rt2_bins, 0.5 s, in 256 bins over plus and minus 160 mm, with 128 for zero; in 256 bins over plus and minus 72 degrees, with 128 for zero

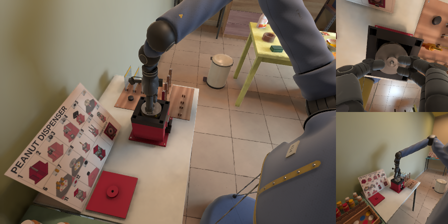R 719 -58 174, 2 -4 -100, 43 -90 4, 28, tips 0 -28 159, 15 22 160, -15 23 160. Base. Camera 402 451 788, 28 -61 -74, -89 -46 5

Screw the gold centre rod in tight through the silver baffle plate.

0 127 128 160 128 128 129 177 128 126 127 128 132 128 128 132 128 128 128 128
